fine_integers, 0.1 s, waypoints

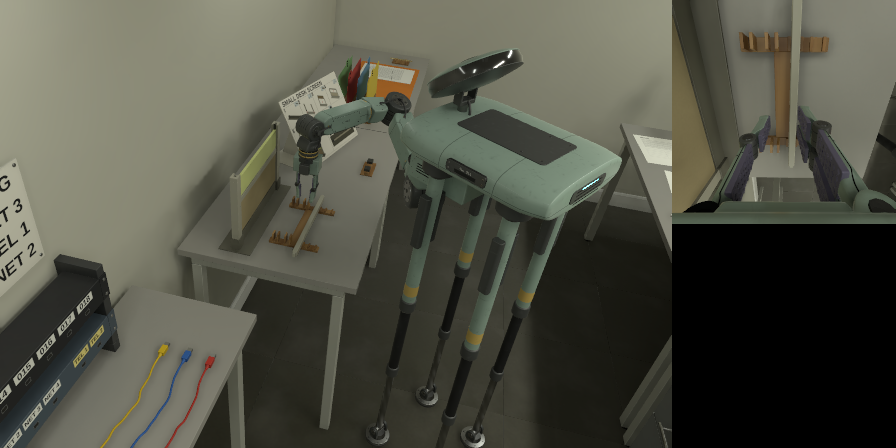R 558 196 142, 1 1 -100, -83 -56 -1, 35. Base. Camera -634 1243 1188, 57 -57 -59, -67 -74 8
55814,19642,14189,-27652,14704,-81,3473,0,0,0

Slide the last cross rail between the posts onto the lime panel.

54824,19035,11172,-27766,14756,212,3474,11,-9,2
